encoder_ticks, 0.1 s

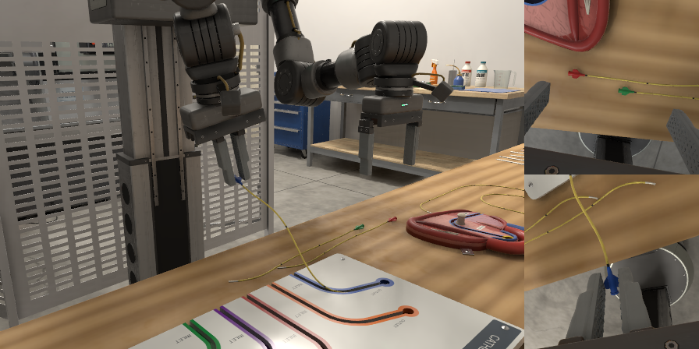R joints 73 26 -94 92 -67 -8 159, 502 -126 145, -3 24 -97, -11 -97 -23, 14. L joints 27 -9 -1 84 -21 -113 24, 561 161 132, 0 0 -100, 0 -100 0, 110. Torso joints 940. Camera 1051 -470 321, -79 56 -26, 58 81 0
2882,2343,977,3097,1283,1960,3860,14,2356,1945,2042,3001,1811,768,2321,110,940

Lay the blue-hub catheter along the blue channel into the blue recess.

2861,2279,940,3069,1270,1934,3908,12,2356,1946,2042,2999,1811,770,2321,110,941
